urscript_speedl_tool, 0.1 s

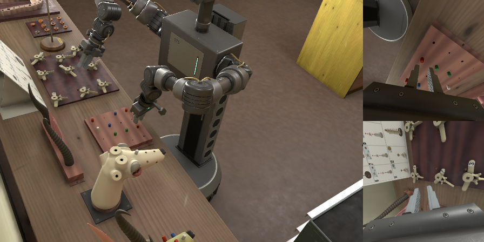R -332 986 1356, -43 86 -27, 62 50 60, 20. L -48 1079 1127, -21 97 13, -62 -3 -78, 22. Base. Camera 1162, 9 68 72, 99 -13 0

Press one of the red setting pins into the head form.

speedl(in_tool([0.000, 0.000, 0.000, 0.00, 0.00, 0.00]), a=5) # right
rq_move(210) # right
speedl(in_tool([0.001, -0.011, 0.042, 0.03, 0.00, -0.05]), a=5) # left
rq_move(203) # left
set_base([0.000, 0.000, 0.00])
